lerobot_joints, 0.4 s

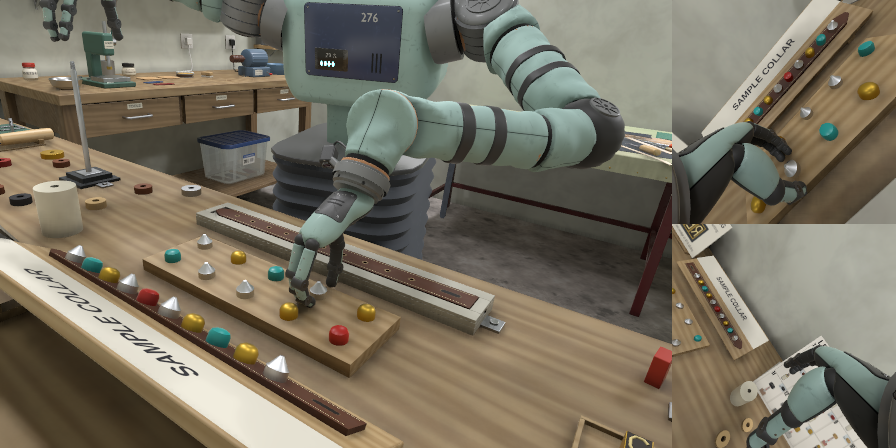R joints 90 98 -60 131 -123 87 -145, 441 -277 276, 0 0 -100, 100 0 0, 81, tips 13 -10 103, 18 89 104, 3 90 105. L joints 55 45 -51 102 60 -81 71, 553 128 28, 0 0 -100, -97 26 0, 37, tips 12 -15 104, 20 -63 105, 5 -64 105. Torso joints 228. Camera 981 290 299, -87 -30 -39, -34 94 6
{"right_j1.pos": 89.9, "right_j2.pos": 98.1, "right_j3.pos": -60.1, "right_j4.pos": 131.0, "right_j5.pos": -123.1, "right_j6.pos": 87.0, "right_j7.pos": -145.4, "right_grip.pos": 100, "right_thumb_x.pos": 12.6, "right_thumb_y.pos": -10.3, "right_thumb_z.pos": 103.3, "right_index_x.pos": 17.8, "right_index_y.pos": 89.0, "right_index_z.pos": 104.3, "right_middle_x.pos": 3.4, "right_middle_y.pos": 89.6, "right_middle_z.pos": 105.3, "left_j1.pos": 55.1, "left_j2.pos": 45.2, "left_j3.pos": -51.0, "left_j4.pos": 101.9, "left_j5.pos": 60.4, "left_j6.pos": -81.3, "left_j7.pos": 71.3, "left_grip.pos": 45, "left_thumb_x.pos": 12.5, "left_thumb_y.pos": -14.6, "left_thumb_z.pos": 104.4, "left_index_x.pos": 19.7, "left_index_y.pos": -63.4, "left_index_z.pos": 105.1, "left_middle_x.pos": 5.3, "left_middle_y.pos": -64.1, "left_middle_z.pos": 104.9, "t1.pos": 227.8}

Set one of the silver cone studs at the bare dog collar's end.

{"right_j1.pos": 89.9, "right_j2.pos": 98.1, "right_j3.pos": -60.1, "right_j4.pos": 131.1, "right_j5.pos": -123.1, "right_j6.pos": 87.0, "right_j7.pos": -145.4, "right_grip.pos": 100, "right_thumb_x.pos": 12.6, "right_thumb_y.pos": -10.3, "right_thumb_z.pos": 103.3, "right_index_x.pos": 17.8, "right_index_y.pos": 89.0, "right_index_z.pos": 104.3, "right_middle_x.pos": 3.4, "right_middle_y.pos": 89.6, "right_middle_z.pos": 105.3, "left_j1.pos": 56.2, "left_j2.pos": 45.8, "left_j3.pos": -50.5, "left_j4.pos": 102.5, "left_j5.pos": 62.6, "left_j6.pos": -82.9, "left_j7.pos": 71.6, "left_grip.pos": 46, "left_thumb_x.pos": 12.3, "left_thumb_y.pos": -14.4, "left_thumb_z.pos": 104.4, "left_index_x.pos": 19.8, "left_index_y.pos": -63.6, "left_index_z.pos": 105.2, "left_middle_x.pos": 5.2, "left_middle_y.pos": -64.2, "left_middle_z.pos": 104.9, "t1.pos": 227.7}
